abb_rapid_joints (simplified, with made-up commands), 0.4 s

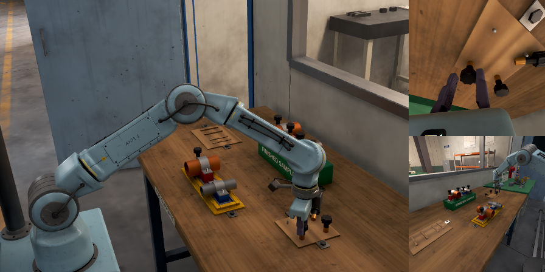R joints 0 57 -31 72 10 70 -8, 671 -174 50, 0 -1 -100, 71 70 -1, 35. Torso joints 531. Base. Camera 99 -1048 774, 30 86 -41, 93 -35 -6
MoveAbsJ [0.1,56.6,-30.6,71.8,9.8,69.5,-7.9], v10, fine, tool0;
g_MoveTo 35.5;
Set_torso [531.5];
Set_base [0.0,0.0,0.0];

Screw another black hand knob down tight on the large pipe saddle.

MoveAbsJ [0.1,56.5,-30.6,71.9,9.8,69.5,-7.9], v10, fine, tool0;
g_MoveTo 17.5;
